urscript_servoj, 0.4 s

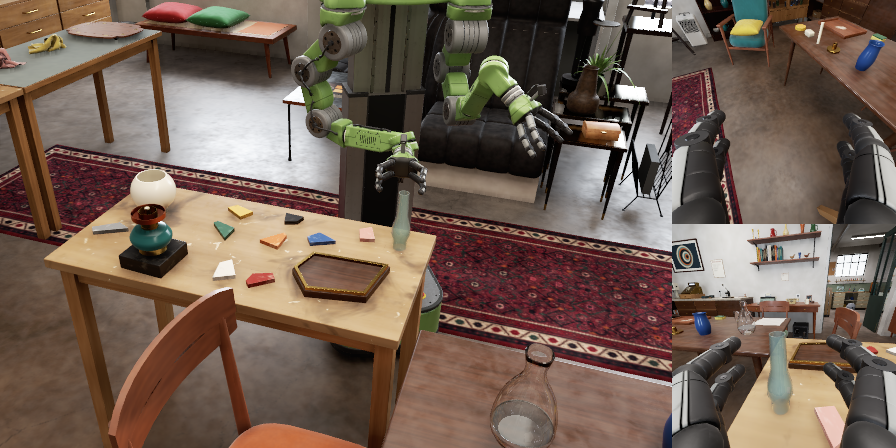R joints -42 -45 51 91 75 72 -28, 523 -117 944, 95 -32 -3, -32 -95 0, 95, tips 19 -56 146, 18 56 147, -18 56 146, -18 -56 147. L joints -4 -36 78 96 115 108 -100, 551 291 1051, 68 46 -58, 55 -83 -1, 126, tips 18 74 147, 18 -74 147, -18 -74 147, -18 74 147. Torso joints 648. Base. Camera 1970 -613 1713, -84 18 -51, 20 98 2
servoj([-0.7318, -0.7832, 0.8885, 1.5946, 1.3012, 1.2512, -0.4890]) # right
rq_move(63) # right
set_thumb([0.019, -0.056, 0.146]) # right
set_index([0.018, 0.056, 0.147]) # right
set_middle([-0.018, 0.056, 0.146]) # right
set_ring([-0.018, -0.056, 0.147]) # right
servoj([-0.0713, -0.6317, 1.3679, 1.6794, 2.0106, 1.8838, -1.7482]) # left
rq_move(0) # left
set_thumb([0.018, 0.074, 0.147]) # left
set_index([0.018, -0.074, 0.147]) # left
set_middle([-0.018, -0.074, 0.147]) # left
set_ring([-0.018, 0.074, 0.147]) # left
set_torso([0.648])
set_base([0.000, 0.000, 0.0000])

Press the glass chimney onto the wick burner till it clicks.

servoj([-0.7295, -0.7377, 0.7682, 1.5251, 1.2142, 1.1620, -0.2803]) # right
rq_move(62) # right
set_middle([-0.018, 0.055, 0.147]) # right
set_ring([-0.018, -0.055, 0.146]) # right
servoj([-0.0707, -0.6326, 1.3674, 1.6808, 2.0115, 1.8831, -1.7480]) # left
set_base([0.000, 0.000, 0.0003])
